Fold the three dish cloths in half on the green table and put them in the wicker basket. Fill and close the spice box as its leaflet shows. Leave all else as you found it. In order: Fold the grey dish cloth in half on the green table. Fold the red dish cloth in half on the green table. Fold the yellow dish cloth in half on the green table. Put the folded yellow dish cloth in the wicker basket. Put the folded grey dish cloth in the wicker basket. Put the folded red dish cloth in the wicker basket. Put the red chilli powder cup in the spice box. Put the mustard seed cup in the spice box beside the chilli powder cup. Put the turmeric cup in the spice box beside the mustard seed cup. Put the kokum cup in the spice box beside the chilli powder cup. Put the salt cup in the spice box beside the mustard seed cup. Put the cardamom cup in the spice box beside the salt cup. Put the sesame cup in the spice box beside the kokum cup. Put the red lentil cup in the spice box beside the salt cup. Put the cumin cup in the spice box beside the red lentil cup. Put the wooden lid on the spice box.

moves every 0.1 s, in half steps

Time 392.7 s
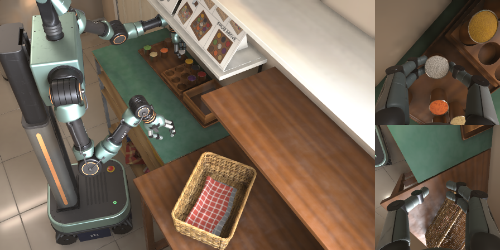C548 R490819526540590516588457520033t500474645i512525647m488525646e415820488 L504849702521597493470500405038t500528645i512473647m488472646e422792667

L497464494
L496466485
L495468475
L492476463
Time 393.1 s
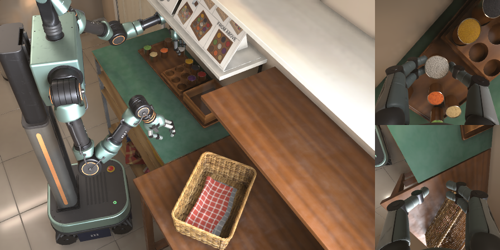C548 R490819526540590516588457520033t500474645i512525647m488525646e415820488 L504842699522597493470500405038t500528645i512473647m488472646e420794667

L491482455500498500500
L485492450500496500500
L484496448500496500500
L486498448500496500500
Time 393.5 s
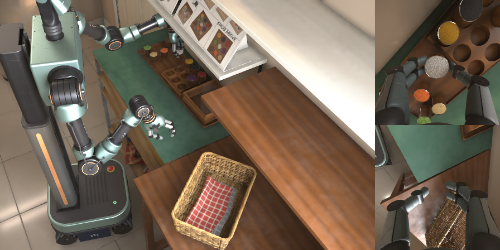C548 R490819526540590516588457520033t500474645i512525647m488525646e415820488 L502840690522597494472500404038t500528645i512473647m488472646e416800663

L488496446500496500500
L496498449500496500500
L507498453498496500500
L517498454498494500500
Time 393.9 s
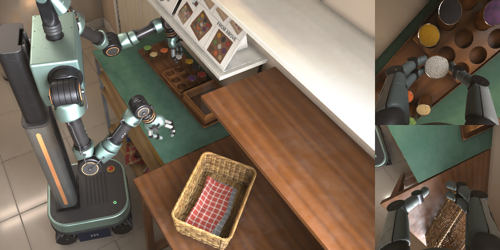C548 R490819526540590516588457520033t500474645i512525647m488525646e415820488 L501840678522597494475500403038t500528645i512473647m488472646e415804657

L521498454500494500500
L523496456500496500500
L523496456500496500500
L521498458
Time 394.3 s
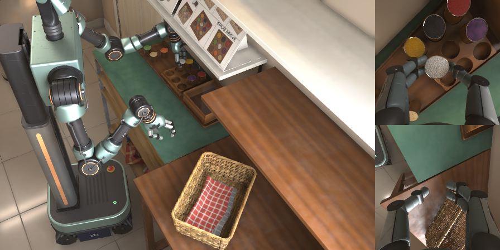C548 R490819526540590516588457520033t500474645i512525647m488525646e415820488 L506840668522597495479500402038t500528645i512473647m488472646e419805650

L518502462
L516502468
L513504471500498500500
L511510477
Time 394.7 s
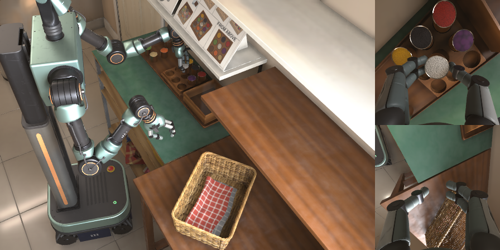C548 R490819526540590516588457520033t500474645i512525647m488525646e415820488 L510841661522597495480500402038t500528645i512473647m488472646e423805643

L506516485
L501510490
hold
hold
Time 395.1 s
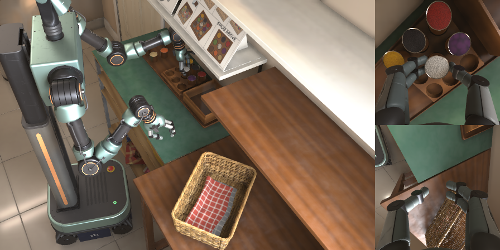C548 R490819525540590516588457520033t500474645i512525647m488525646e415820488 L511844659522597496480500402038t500528645i512473647m488472646e423805642

hold
hold
L498498502
hold
L498498502
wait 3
L498498502
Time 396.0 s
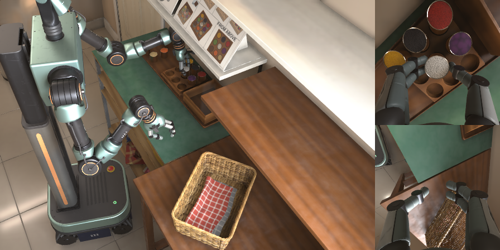C548 R490819526540590516588457520033t500474645i512525647m488525646e415820488 L511844659522597496480500402038t500528645i512473647m488472646e423805642

L498500504
L498504502
L498506500
L498510500
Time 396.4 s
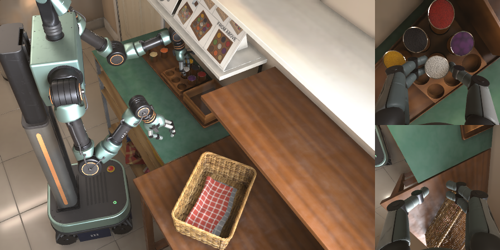C548 R490819526540590516588457520033t500474645i512525647m488525646e415820488 L511845660522597496480500402038t500528645i512473647m488472646e423805642

L498510500
L496510500
L498508498
L498508498
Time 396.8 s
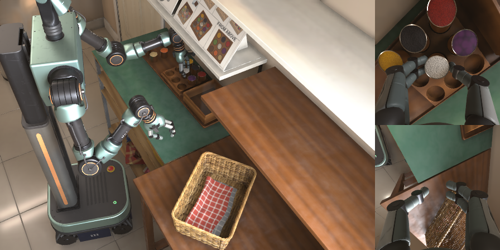C548 R490819526540590516588457520033t500474645i512525647m488525646e415820488 L511848660522597495480500402038t500528645i512473647m488472646e422806642

L498504500
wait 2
Lt500493498i500505499m500505499
Lt500499500i500501500m500501500
L498498500t500502500i500499500m500498500
Lt500503500i500497500m500497500
L498498500t500503500i500496500m500496500
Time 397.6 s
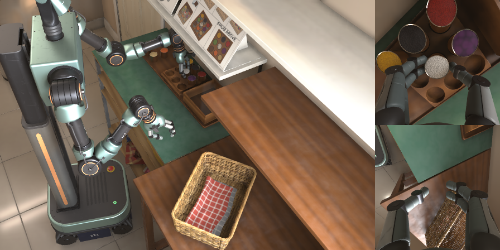C548 R490819525540590516588457520033t500474645i512525647m488525646e415820488 L511848660522597496480500402043t500531645i512471647m488470647e422806642

Lt500503500i500496500m500496500
Li500497500m500498500
Lt500502500
hold
L498496500
L498492500
L498488500
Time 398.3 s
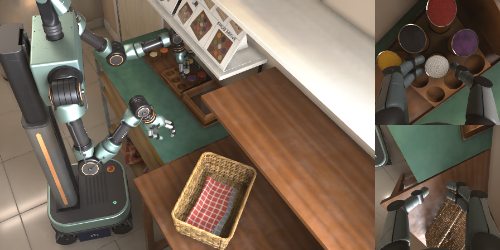C548 R490819526540590516588457520033t500474645i512525647m488525646e415820488 L511848660522597496480500402049t500534645i512468647m488467646e422806642

L498480498
L498474498
L494468503
L487470511t500504500i500496500m500496500
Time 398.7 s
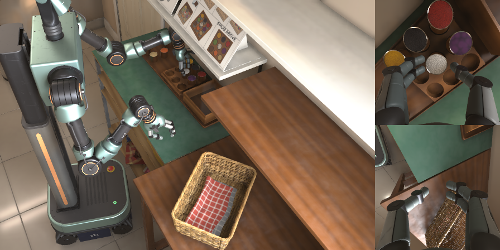C548 R490819525540590516588457520033t500474645i512525647m488525646e415820488 L510843660522597496480500402049t500534645i512468647m488467646e423805642

L480478518
L473488523500502500500
L469494527
L467496529500502500500
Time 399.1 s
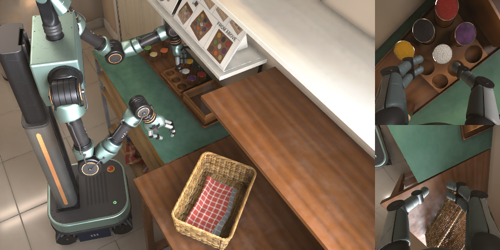C548 R490819526540590516588457520033t500474645i512525647m488525646e415820488 L505840664522597496479500402056t500537645i512464647m488464646e419806647

L464496532500502500500
L462498534500502500500
L460496536500502500500
L458498538500502500500
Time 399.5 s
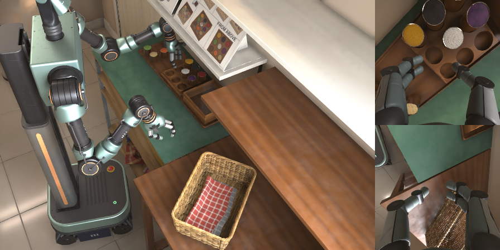C548 R490819526540590516588457520033t500474645i512525647m488525646e415820488 L498840672522597495478500402056t500538645i512464647m488464646e412808654

L455498541500504500500
L455498541
L455498541500502500500
L455498543500502500500
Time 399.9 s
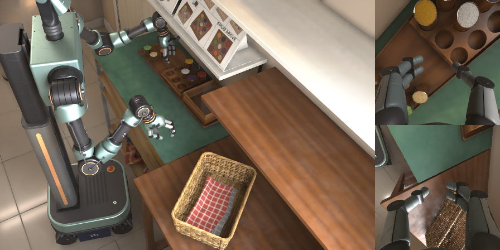C548 R490819526540590516588457520033t500474645i512525647m488525646e415820488 L488840681522597495476500403056t500538645i512464647m488464646e402807664

L455498541
L455498539500502500500
L453498541500504500500
L453498541
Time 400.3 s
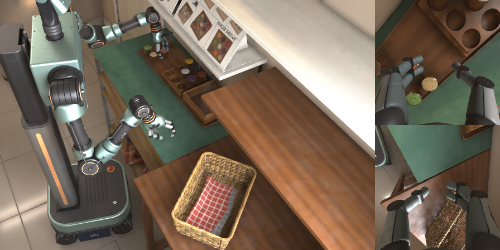C548 R490819526540590516588457520033t500474645i512525647m488525646e415820488 L479840690522597495474501403056t500538645i512464647m488464646e392803674

L453502541500502500500
L455502541500502500500
L457502540500502500500
L458502538500502500500
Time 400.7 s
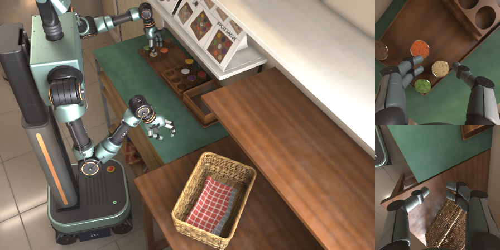C548 R490819526540590516588457520033t500474645i512525647m488525646e415820488 L470840698522597494473500404056t500538645i512464647m488464646e381797683

L460504536500502500500
L462504534500504500500
L466506531
L469506527
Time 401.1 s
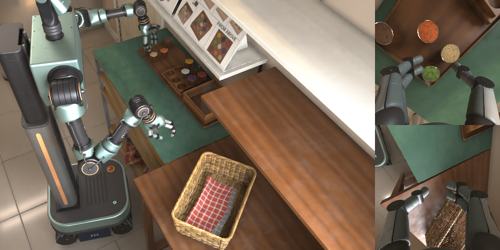C548 R490819526540590516588457520033t500474645i512525647m488525646e415820488 L461842707522597494470500404056t500538645i512464647m488464646e372789689

L471510525
L474516521500502500500
L480522514
L489526507500500500500
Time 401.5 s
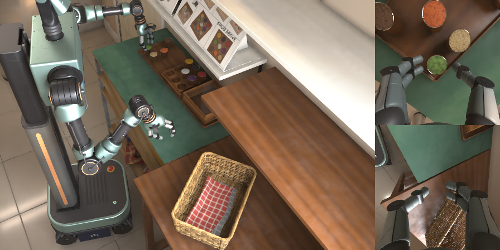C548 R490819526540590516588457520033t500474645i512525647m488525646e415820488 L456846712522597493470500405056t500538645i512464647m488464646e368785691

L494528501
L496526500
L498514498
hold
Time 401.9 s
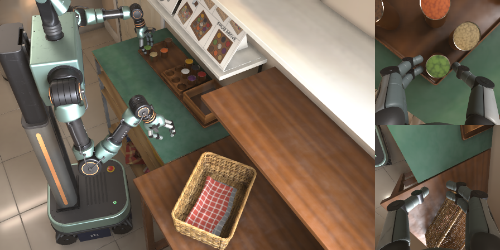C548 R490819526540590516588457520033t500474645i512525647m488525646e415820488 L456851712522597493470500405056t500538645i512464647m488464646e368788689

hold
Lt500496500i500504500m500504500
Lt500489500i500511500m500511500
Lt500496500i500503500m500503500
Lt500498500i500502500m500502500
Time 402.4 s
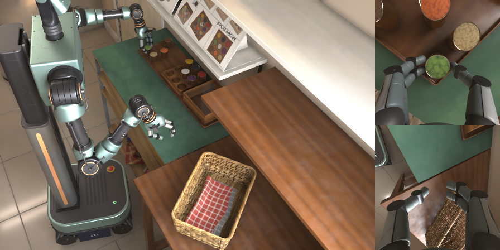C548 R490819526540590516588457520033t500474645i512525647m488525646e415820488 L456851712522597493470500405043t500531646i512470647m488470647e368788689

Lt500499500i500501500m500501500
Lt500493499i500506499m500506499
Lt500497500i500504500m500503500
Li500501500m500501500
Lt500494499i500505499m500504500
Lt500489497i500509498m500508498
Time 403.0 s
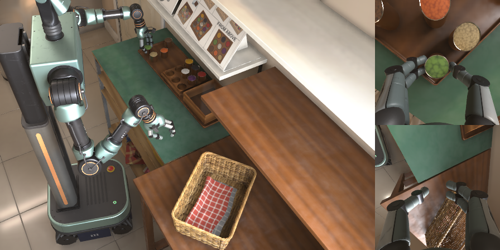C548 R490819526540590516588457520033t500474645i512525647m488525646e415820488 L456851712522597493470500405040t500529646i512472647m488472647e368788689

Lt500487496i500510497m500510498
hold
Lt500487496i500511497m500511497
hold
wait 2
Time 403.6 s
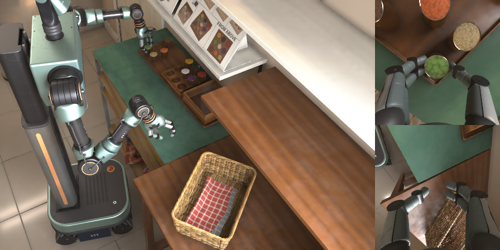C548 R490819526540590516588457520033t500474645i512525647m488525646e415820488 L456851712522597493470500405038t500528645i512473646m488472646e368788689

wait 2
L498498496
hold
L498496498
hold
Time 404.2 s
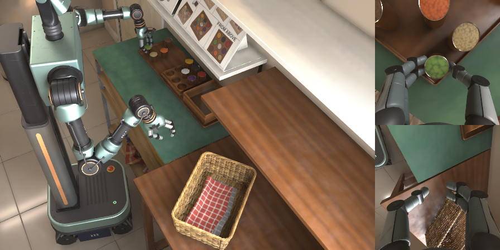C548 R490819526540590516588457520033t500474645i512525647m488525646e415820488 L456851712522597493470500405038t500528645i512473646m488472646e368788689

hold
L498486498
L498474498
L500466496
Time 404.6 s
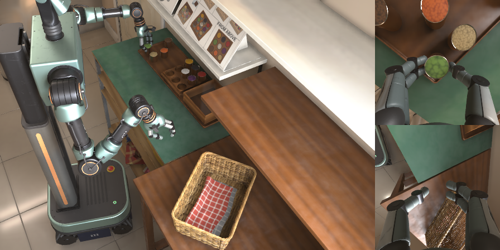C548 R490819526540590516588457520033t500474645i512525647m488525646e415820488 L456848712521597493470500405038t500528645i512473646m488472646e368787690

L503464494
L505460494
L509460489
L518466482
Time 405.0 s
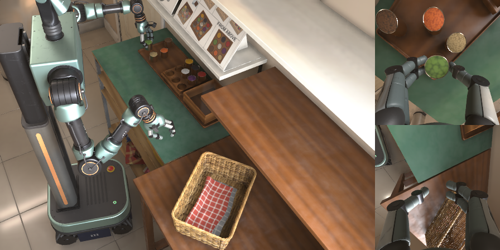C548 R490819526540590516588457520033t500474645i512525647m488525646e415820488 L458840711521597493470500405038t500528645i512473646m488472646e368783693

L527476475500498500500
L534486468
L536494464500498500500
L538498464500496500500
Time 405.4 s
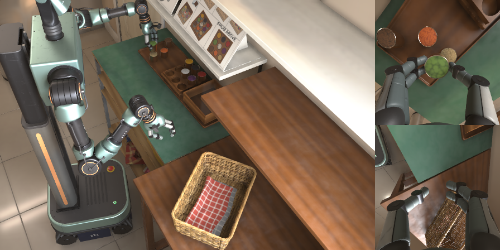C548 R490819526540590516588457520033t500474645i512525647m488525646e415820488 L465838704522597493471500404038t500528645i512473646m488472646e375790689

L538496464
L540496462500496500500
L540496462
L540498462500496500500
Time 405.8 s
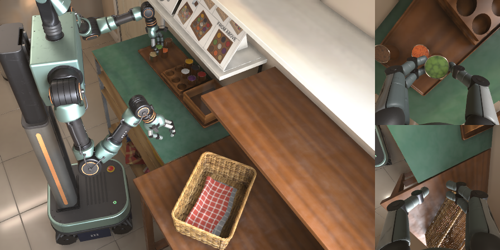C548 R490819526540590516588457520033t500474645i512525647m488525646e415820488 L473838697521597494474500404038t500528645i512473646m488472646e385798681

L543498460
L540496462502498498500
L540496462502498498500
L538498464500496500500
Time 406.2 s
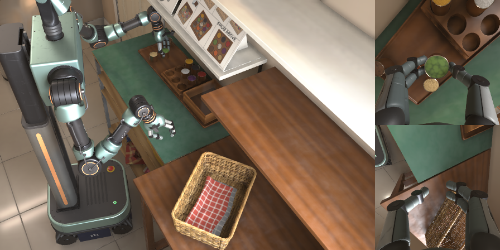C548 R490819526540590516588457520033t500474645i512525647m488525646e415820488 L482838690522597495476500403038t500528645i512473646m488472646e396804672

L540498462500496500500
L538496464
L538498466500498500500
L534498469500496500500
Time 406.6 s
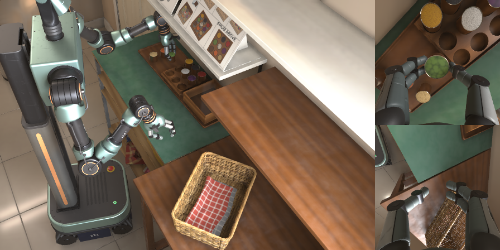C548 R490819526540590516588457520033t500474645i512525647m488525646e415820488 L492838681522597495478500402038t500528645i512473646m488472646e406806663

L532498469
L532502469
L529508473
L525512477500498498500
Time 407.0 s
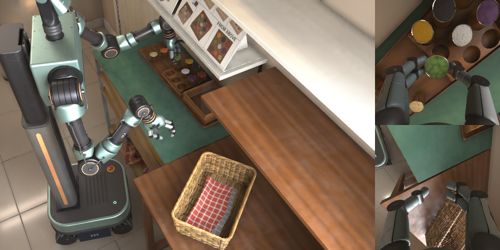C548 R490819526540590516588457520033t500474645i512525647m488525646e415820488 L499840675522597495479500402038t500528645i512473646m488472646e413806657

L520512480
L516516484
L511516487
L507510493
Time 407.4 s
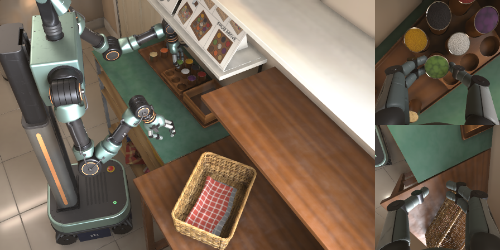C548 R490819526540590516588457520033t500474645i512525647m488525646e415820488 L502843672522597495480500402038t500528645i512473646m488472646e415807652

hold
hold
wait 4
L498498502
hold
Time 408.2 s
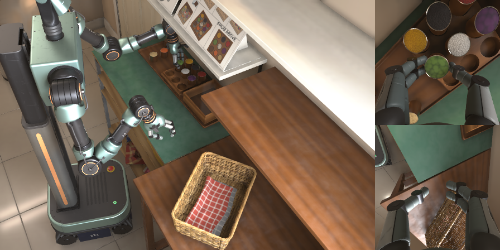C548 R490819526540590516588457520033t500474645i512525647m488525646e415820488 L503844672523597495480500402038t500528645i512473646m488472646e415806652

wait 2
L498498500
L496500500
L496504500
L498506500
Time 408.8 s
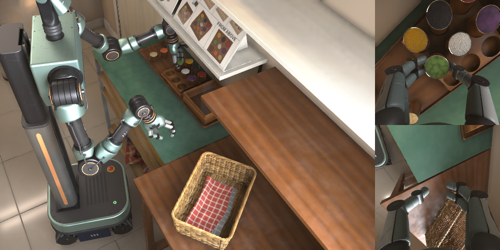C548 R490819526540590516588457520033t500474645i512525647m488525646e415820488 L502844672523597495480500402038t500528645i512473646m488472646e415807652

L498508500
L498510500
L498510500
L498510500
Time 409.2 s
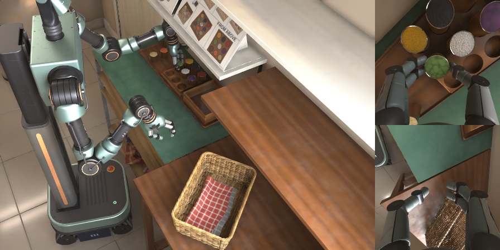C548 R490819526540590516588457520033t500474645i512525647m488525646e415820488 L502847672523597495480500402038t500528645i512473646m488472646e415807652

L498508500
L498504498
L498500498
hold
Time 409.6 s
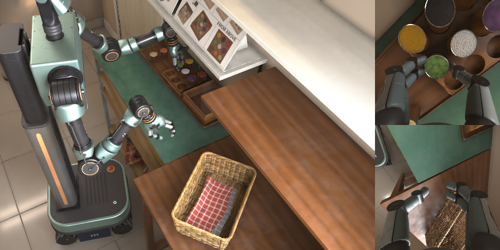C548 R490819526540590516588457520033t500474645i512525647m488525646e415820488 L502848672523597496480500402039t500529645i512472646m488472646e415807652

hold
Lt500493499i500505499m500505499
L498498500t500499500i500501500m500501500
L498496500t500502500i500498500m500499500
Lt500503500i500497500m500497500
Lt500503500i500496500m500496500
hold
Lt500502500
Lt500502500
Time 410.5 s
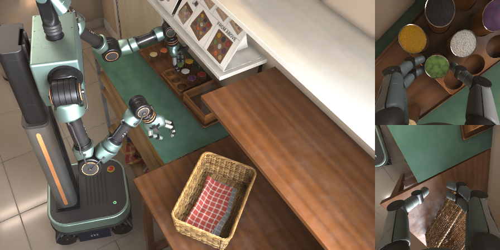C548 R490819526540590516588457520033t500474645i512525647m488525646e415820488 L502848672523597495480500402047t500532645i512468647m488468646e415807652

L498494500
L498488500
L498478498t500501500
L498472498
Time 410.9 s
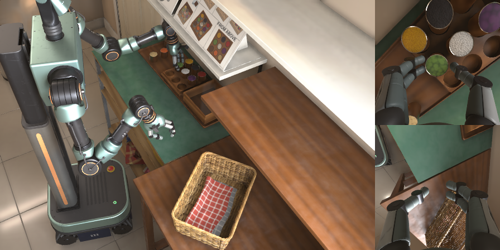C548 R490819526540590516588457520033t500474645i512525647m488525646e415820488 L502845672523597495480500402049t500534645i512468647m488468646e415807652

L489468505
L481468512t500504500i500496500m500496500
L470476519
L463488522500502502500
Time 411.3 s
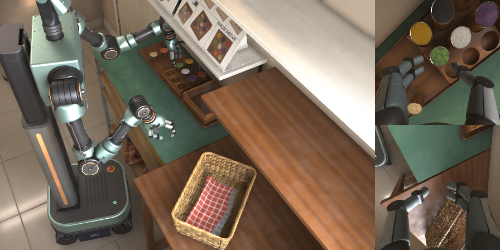C548 R490819526540590516588457520033t500474645i512525647m488525646e415820488 L498840675522597496480500402055t500537645i512465647m488465646e413807656

L459494526500504502500
L455496529500506500500
L450498531
L448498533500504500500
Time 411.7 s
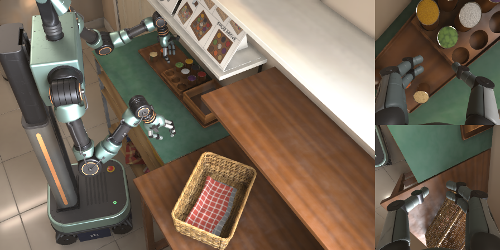C548 R490819526540590516588457520033t500474645i512525647m488525646e415820488 L488839682522597495477500403056t500538645i512464646m488464646e404807663

L448498534500504500500
L448500533500506500500
L448502533
L448504533500504500500
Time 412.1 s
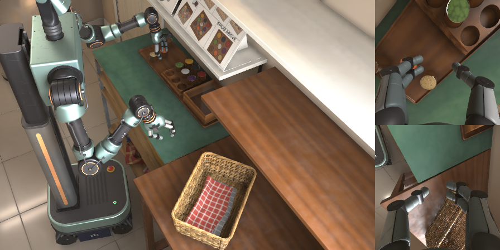C548 R490819526540590516588457520033t500474645i512525647m488525646e415820488 L477840689522597494473500404056t500538645i512464646m488464646e391804673

L453506529500506500500
L455510527
L459514526500504500500
L463518524
